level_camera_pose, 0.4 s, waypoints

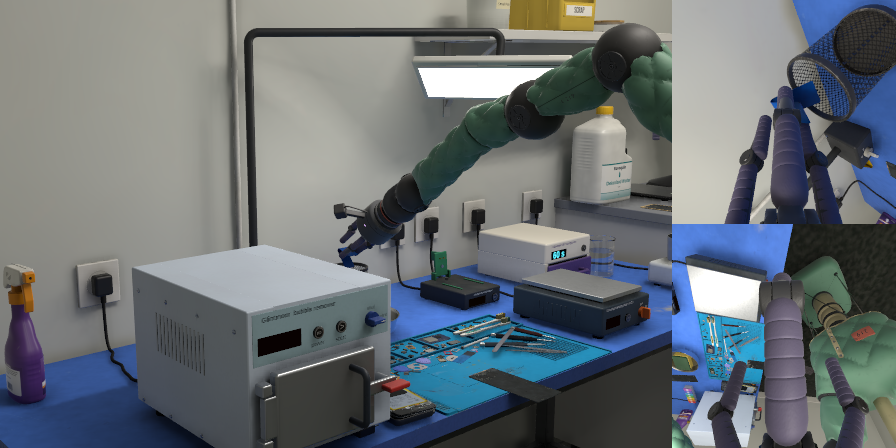R 690 162 1687, 0 100 0, 100 0 -9, 102. L 26 408 1836, -53 59 60, 39 81 -45, 32. Camera 1307, 0 19 98, 100 1 0
R673541672500600500600500491102 L506602709447559560539581455032

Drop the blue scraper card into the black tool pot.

L506607709446559560539581455018
